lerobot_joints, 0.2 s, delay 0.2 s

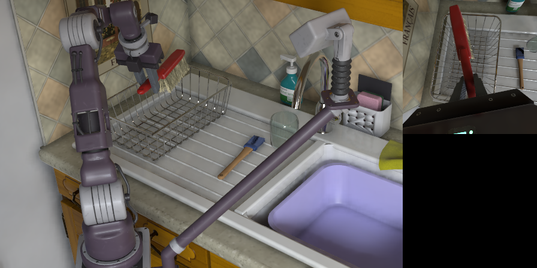R joints -6 33 -14 79 1 51 20, 619 -96 1088, 29 -14 -95, -42 -91 0, 22. Camera -937 -164 1932, 84 -3 -54, -8 -99 -6
{"j1.pos": -6.2, "j2.pos": 32.9, "j3.pos": -13.8, "j4.pos": 79.5, "j5.pos": 1.3, "j6.pos": 50.5, "j7.pos": 20.0, "grip.pos": 20}

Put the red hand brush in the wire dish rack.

{"j1.pos": -6.8, "j2.pos": 35.1, "j3.pos": -14.4, "j4.pos": 85.2, "j5.pos": 2.0, "j6.pos": 42.5, "j7.pos": 20.1, "grip.pos": 0}
